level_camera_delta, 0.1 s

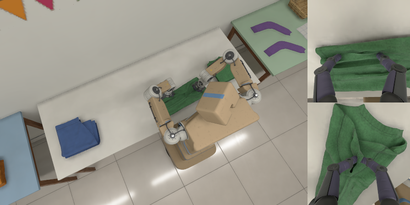R 338 1473 627, -6 99 12, 81 12 -57, 0, tips 0 -10 144, 0 6 144. L 83 1492 553, 0 100 0, 90 0 43, 90, tips 0 54 146, 0 -53 147. Base. Camera 1512, -2 94 33, 100 2 0

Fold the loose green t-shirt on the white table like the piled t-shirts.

R501501498499496499500t500520490i500472483 L499501503500500500501t500500500i500499500 B500500500
